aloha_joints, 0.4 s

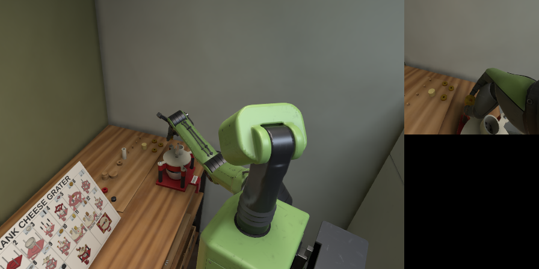R joints 47 35 55 -71 69, 653 -562 1045, 36 6 -93, 16 -99 0, 14, tips 15 27 124, 15 66 125, 7 44 66, -10 42 59. Torso joints 794. Base. Camera -28 376 1849, 40 -73 -56, -85 -53 9
[0.818, 0.610, 0.962, -1.243, 1.202, 0.14, 0.015, 0.027, 0.124, 0.015, 0.066, 0.125, 0.007, 0.044, 0.066, -0.010, 0.042, 0.059, 0.794, 0.000, 0.000, 0.000]

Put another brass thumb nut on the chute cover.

[0.807, 0.609, 0.880, -1.150, 1.189, 0.00, 0.016, 0.032, 0.123, 0.016, 0.061, 0.124, 0.007, 0.045, 0.064, -0.010, 0.042, 0.058, 0.795, 0.000, 0.000, 0.000]
